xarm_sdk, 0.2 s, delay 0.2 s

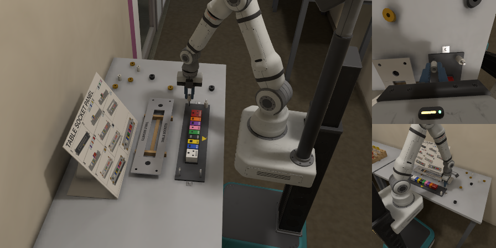R 417 -157 66, 0 0 -100, -99 -13 0, 16. Base. Camera 179 1176 1145, 14 -72 -68, -98 -20 1
arm.set_servo_cartesian([417.5, -157.1, 66.2, 179.9, -0.2, -82.5])
arm.set_gripper_position(127)
base.move(0.0, 0.0, 0.0)

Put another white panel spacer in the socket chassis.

arm.set_servo_cartesian([417.8, -156.7, 55.3, 180.0, -0.2, -82.5])
arm.set_gripper_position(0)
base.move(0.2, 0.0, 0.0)
